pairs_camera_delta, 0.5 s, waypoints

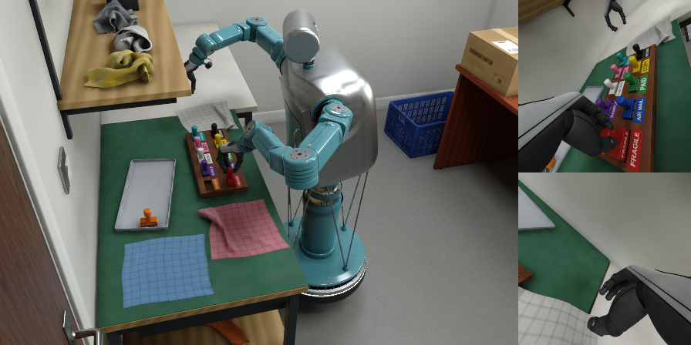R -314 -343 2024, -1 79 61, -99 9 -13, 44, tips 15 17 125, 22 76 125, 4 77 125. L -99 -16 1688, -6 78 62, 89 33 -33, 13, tips 15 -31 124, 22 -57 125, 4 -61 126. Base. Camera 1901, 1 -79 -61

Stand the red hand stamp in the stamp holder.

R: position x=+0 y=+0 z=+0 thumb thumb_x=+0 thumb_y=+0 thumb_z=+0 index index_x=+0 index_y=+0 index_z=+0 middle middle_x=+0 middle_y=+0 middle_z=+0 | L: position x=+0 y=+10 z=+7 grip=-13 thumb thumb_x=+1 thumb_y=-14 thumb_z=-4 index index_x=-1 index_y=+7 index_z=-3 middle middle_x=+0 middle_y=+7 middle_z=-3
